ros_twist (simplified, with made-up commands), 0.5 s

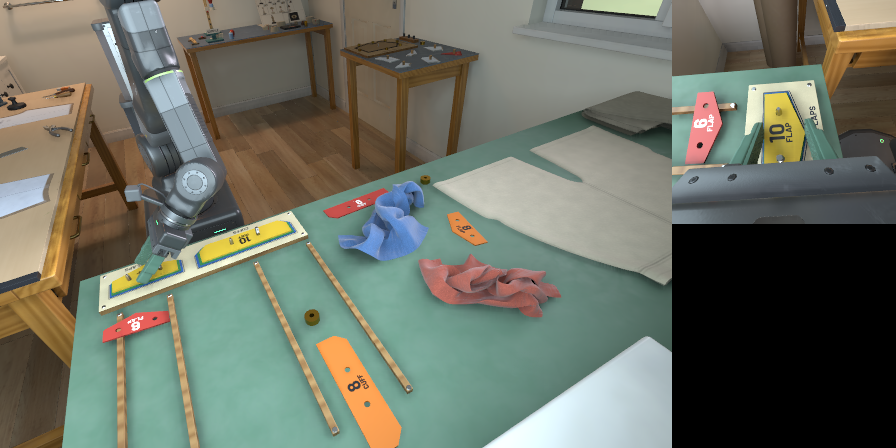R 405 -108 814, 2 -73 -69, -100 -3 0, 51. Base. Camera 1059 56 1302, -73 30 -61, 43 90 -8

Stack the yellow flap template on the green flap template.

twist: {linear: {x: 0.000, y: 0.000, z: -0.002}, angular: {x: 0.00, y: 0.00, z: 0.00}}
gripper: {position: 0.062}
cmd_vel: {linear: {x: 0.000, y: 0.000}, angular: {z: 0.000}}
